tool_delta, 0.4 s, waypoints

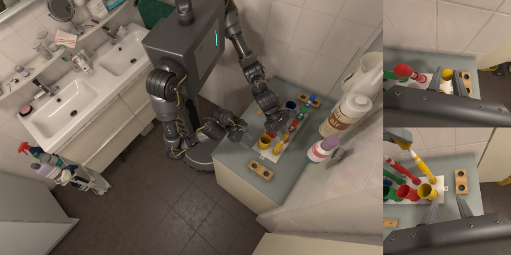R 143 934 388, 56 76 -32, -49 0 -87, 42. L 302 871 377, 44 75 -49, -75 0 -67, 25. Base. Camera 1093, -14 88 46, 99 16 0

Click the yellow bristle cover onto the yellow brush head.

R502502504500499500500 L505497497500497501490 B500500500
